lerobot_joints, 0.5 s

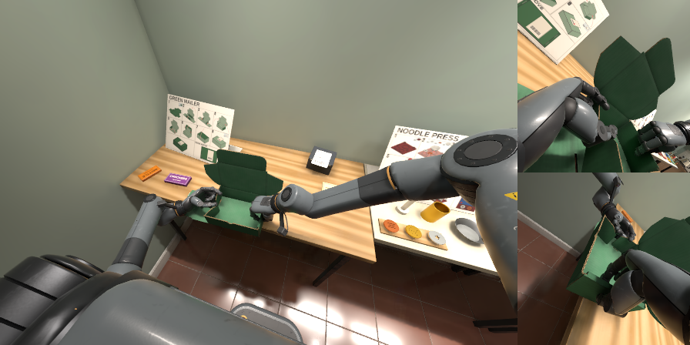R joints 96 27 -128 97 -11 -4 104, 435 113 850, 8 -1 -100, 13 99 0, 0, tips 15 35 121, 24 54 121, 6 45 63, -14 42 57. L joints -9 23 21 81 119 -75 -9, 451 309 866, 7 -100 2, -100 -7 -2, 17, tips 21 -25 123, 26 -72 125, 6 -44 73, -13 -41 66. Torso joints 699. Head 18 47. Camera 123 21 1454, 65 21 -73, 31 -95 0
{"right_j1.pos": 96.2, "right_j2.pos": 26.6, "right_j3.pos": -127.6, "right_j4.pos": 96.8, "right_j5.pos": -11.2, "right_j6.pos": -3.8, "right_j7.pos": 103.5, "right_grip.pos": 0, "right_thumb_x.pos": 15.3, "right_thumb_y.pos": 35.4, "right_thumb_z.pos": 121.1, "right_index_x.pos": 24.2, "right_index_y.pos": 54.5, "right_index_z.pos": 121.3, "right_middle_x.pos": 5.6, "right_middle_y.pos": 45.1, "right_middle_z.pos": 63.4, "right_ring_x.pos": -13.5, "right_ring_y.pos": 42.4, "right_ring_z.pos": 56.7, "left_j1.pos": -9.4, "left_j2.pos": 23.2, "left_j3.pos": 21.0, "left_j4.pos": 80.9, "left_j5.pos": 119.2, "left_j6.pos": -75.2, "left_j7.pos": -9.3, "left_grip.pos": 17, "left_thumb_x.pos": 20.8, "left_thumb_y.pos": -24.5, "left_thumb_z.pos": 123.1, "left_index_x.pos": 25.8, "left_index_y.pos": -71.6, "left_index_z.pos": 124.9, "left_middle_x.pos": 5.6, "left_middle_y.pos": -43.8, "left_middle_z.pos": 73.4, "left_ring_x.pos": -13.2, "left_ring_y.pos": -40.8, "left_ring_z.pos": 65.6, "t1.pos": 698.9, "pan.pos": 17.9, "tilt.pos": 47.0}

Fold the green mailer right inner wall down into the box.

{"right_j1.pos": 100.7, "right_j2.pos": 20.3, "right_j3.pos": -132.3, "right_j4.pos": 93.9, "right_j5.pos": -6.6, "right_j6.pos": -2.1, "right_j7.pos": 106.1, "right_grip.pos": 0, "right_thumb_x.pos": 16.2, "right_thumb_y.pos": 38.9, "right_thumb_z.pos": 120.5, "right_index_x.pos": 24.4, "right_index_y.pos": 56.9, "right_index_z.pos": 122.3, "right_middle_x.pos": 5.6, "right_middle_y.pos": 45.1, "right_middle_z.pos": 63.4, "right_ring_x.pos": -13.4, "right_ring_y.pos": 42.3, "right_ring_z.pos": 56.2, "left_j1.pos": -8.8, "left_j2.pos": 23.4, "left_j3.pos": 20.8, "left_j4.pos": 79.4, "left_j5.pos": 118.9, "left_j6.pos": -75.6, "left_j7.pos": -9.3, "left_grip.pos": 24, "left_thumb_x.pos": 17.1, "left_thumb_y.pos": -19.3, "left_thumb_z.pos": 124.0, "left_index_x.pos": 26.4, "left_index_y.pos": -73.8, "left_index_z.pos": 125.2, "left_middle_x.pos": 5.6, "left_middle_y.pos": -43.9, "left_middle_z.pos": 72.9, "left_ring_x.pos": -13.2, "left_ring_y.pos": -40.8, "left_ring_z.pos": 65.7, "t1.pos": 697.9, "pan.pos": 17.8, "tilt.pos": 47.0}
